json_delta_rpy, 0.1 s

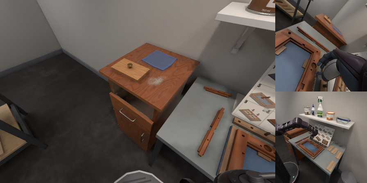R 135 -564 94, 0 0 -100, 89 46 0, 16, tips 12 25 105, 20 54 105, 5 54 105, -8 33 55, -18 33 50. Base. Camera 127 -17 515, 66 -11 -74, -17 -98 0

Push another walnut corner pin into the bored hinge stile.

{"arm": {"position": {"x": 4.4, "y": -7.6, "z": -2.3}, "rotation": {"roll": 0.0, "pitch": 0.0, "yaw": -1.5}}}
